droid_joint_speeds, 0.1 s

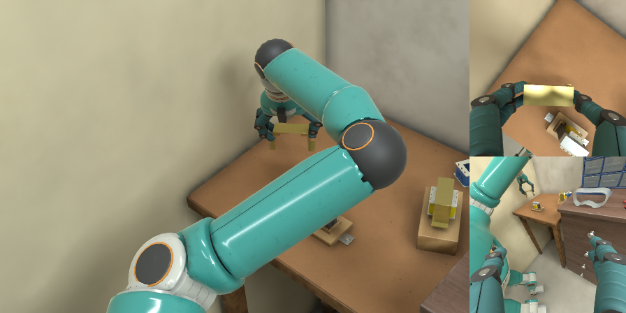R joints 60 97 -7 132 -35 47 -117, 365 -101 216, 5 89 -45, 97 -14 -18, 126, tips 0 -75 146, 12 74 147, -12 74 147. L joints 142 37 95 110 -102 -69 48, 287 649 127, 9 32 -94, 98 -22 2, 64, tips 0 42 145, 12 -39 147, -12 -39 146. Torso joints 366. Base. Camera 239 -332 945, -5 75 -66, 99 -2 -10

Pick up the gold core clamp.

[-0.03, 0.01, 0.03, 0.00, 0.01, 0.00, -0.01, 0.00, 0.000, 0.000, 0.000, 0.000, 0.000, 0.000, 0.000, 0.000, 0.000, 0.23, -0.42, -0.05, 0.53, 0.03, -0.06, -0.80, 0.61, 0.000, 0.000, 0.000, 0.000, 0.000, 0.000, 0.000, 0.000, 0.000, 0.000, 0.000, 0.000, 0.00]
